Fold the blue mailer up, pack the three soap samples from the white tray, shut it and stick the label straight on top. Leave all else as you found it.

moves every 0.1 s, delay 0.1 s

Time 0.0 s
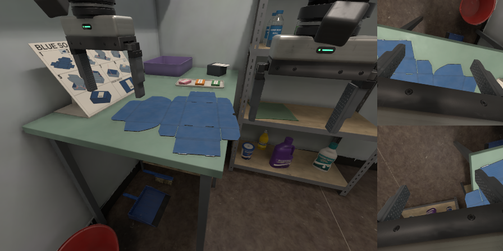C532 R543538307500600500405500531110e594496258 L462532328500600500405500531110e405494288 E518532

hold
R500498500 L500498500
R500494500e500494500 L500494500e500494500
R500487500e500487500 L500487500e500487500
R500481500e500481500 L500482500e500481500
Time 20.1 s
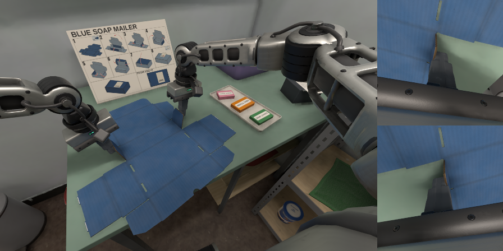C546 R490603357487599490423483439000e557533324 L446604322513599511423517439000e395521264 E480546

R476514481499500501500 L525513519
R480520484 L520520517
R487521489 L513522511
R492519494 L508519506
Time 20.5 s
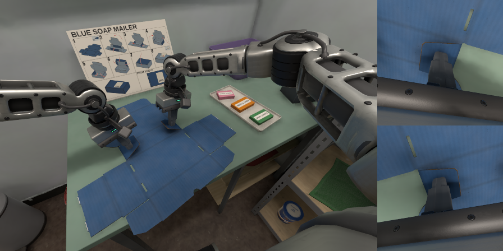C546 R483610351486598489423483439000e552536324 L453611328514598511423517439000e403527272 E480546

R496511497 L503511502
R500502501 L499502499
R511488509 L489488492
R523476518 L477476483
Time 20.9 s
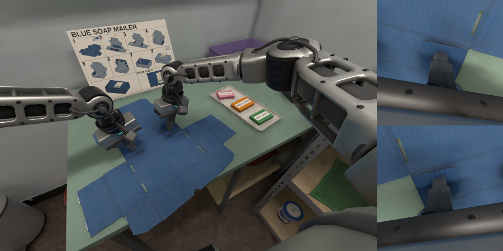C546 R484611352487598489423483439000e552537324 L452611327514598511423517439000e402527271 E480546

R530476524501500498500 L470476476499500502500e475479475
R535485524502500497500 L469485471497500503500e477484475
R542494512503500496500 L480495462496500503500e481487477
R547499495503500496500 L494500453496500504500
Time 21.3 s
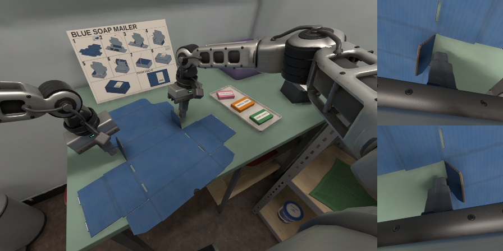C546 R500604360490599492422487439000e562533323 L441605314511599508422513439000e392520260 E480546

R545502480503500496500 L510502451497500504500
R542504471503500497500e545491487 L520504453497500503500
R538505466502500497500e543491484 L524505455497500503500
R538505464501500497500 L526505455497500503500
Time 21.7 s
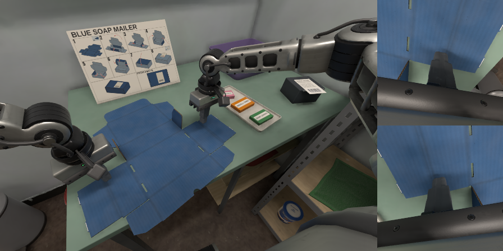C546 R518605349495600497422494438000e581529318 L447606294505600504422507438000e390517258 E480546

R538505465502500497500 L526505455497500503500
R537506466502500497500 L525506457498500503500e514499516
R533510469501500497500 L523509461498500502500e515503518
R527513474501500498500 L519513467498500502500e516509519
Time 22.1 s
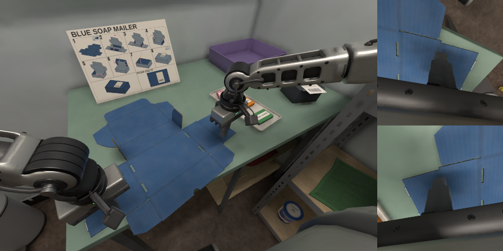C546 R535609333499600500421499438000e597529308 L459609273501600501421501438000e396517264 E480546

R516517485 L511517480e512513515
R506518495 L504518493499500500500
R501512500 L500513500
R500505500
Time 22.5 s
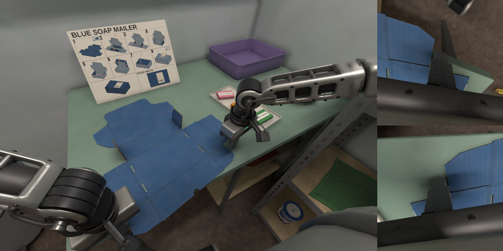C546 R538615331500600500421500438000e600532306 L461615270500600500421500438000e399522268 E480546

hold
hold
R499500499 L502500501
R498500498 L505500502
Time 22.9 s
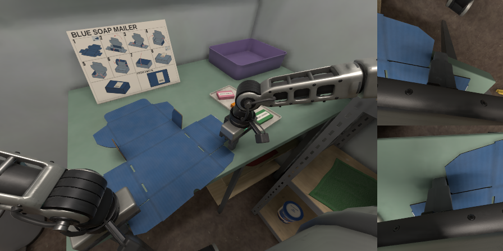C546 R538615330500600500421500438000e600532306 L461616270500600500421500438000e400522269 E480546

R498500498 L505500502
R498499499 L503499502
R498497499 L501497501
R498495499 L501494502
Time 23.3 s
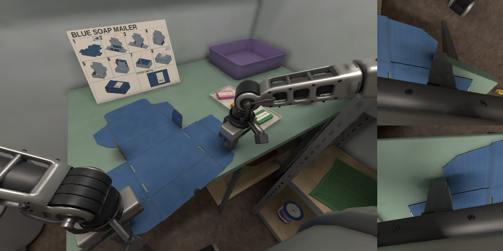C546 R537615330500600500422500438000e599532306 L462615270500600500422499438000e401522269 E480546

R497489498 L502489502
R496483497 L504484503
R494480495 L507480505
R493482494 L507481506
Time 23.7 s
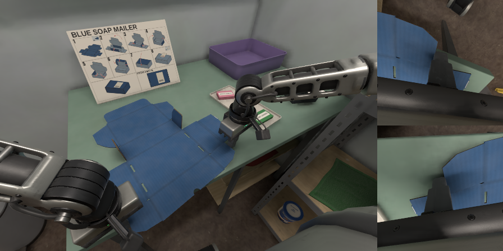C546 R536608329500600501421501438000e600530306 L463608272499600499422499438000e401518269 E480546

R500494500 L500493501
R508508506 L492508495
R508519506 L492520494
R503524502 L497524497e502515505
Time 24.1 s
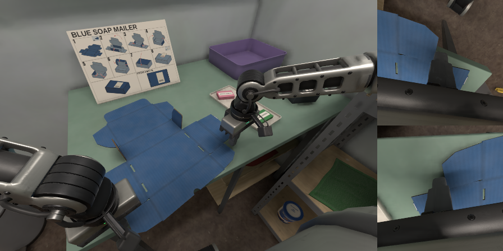C546 R538612330500600500422500438000e601531305 L461612270500600500421500438000e399520268 E480546

R498516499 L502516501
R496503498 L504502503
R495489496 L505488504
R492479494 L508480506
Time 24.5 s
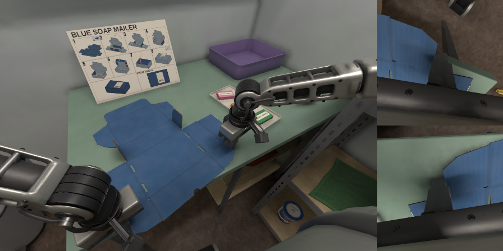C546 R536612329500600500421500438000e600532306 L463612271500600500422499438000e401521269 E480546

R489477491 L512478509
R486480488 L514479512501500499500
R483485486498500502500 L517484514502500498500
R481490484496500504500e495495504 L518490516504500495500
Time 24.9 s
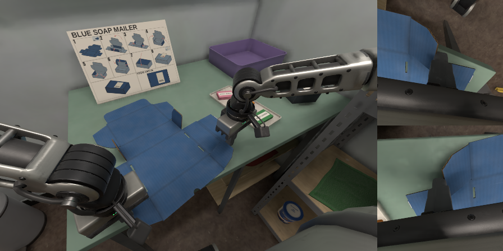C546 R532604326499600500421500438000e599529307 L467604275500600500422500438000e404516270 E480546

R481498484492500509500e498500501 L519497516507500491500
R482501486491500512500e502503498 L517500515509500488500
R480503484494500508500 L521502516507500492500
R476505481 L524506519e519506515
